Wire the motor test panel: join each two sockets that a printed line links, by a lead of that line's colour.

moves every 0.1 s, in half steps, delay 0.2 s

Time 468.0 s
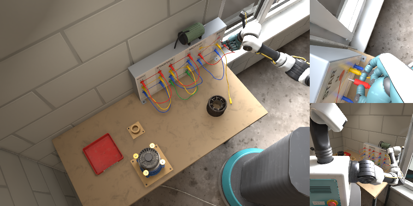C567 R582801464420560502555573540001t517535606i519556608m507545562r489543556l478542551e668785410

R499496497498506499500
R499494497495510497500
R496494500493510496500
R494494504493508496500
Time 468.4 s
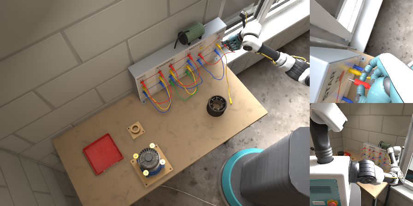C567 R582800464420560503557573538001t517535606i519556608m507545562r489543556l478542551e668785410

R491494509496506498500
R492496512
R492498512
R496496509
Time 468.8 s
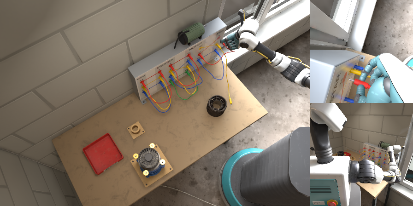C567 R581800466421562505560574532001t517535606i519556608m507545562r489543556l478542551e662784408

R499494506
R503492504
R504492502
hold
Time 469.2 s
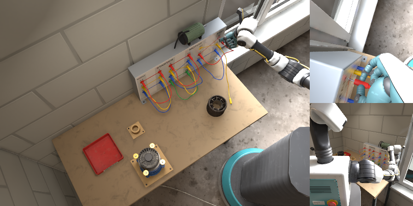C567 R580800468421562505560573532001t517535606i519556608m507545562r489543556l478542551e659783408

Rt502507497i501493496
Rt501506498i500494497
Rt502507497i501492496
R500496500t502512494i502488493m500499501
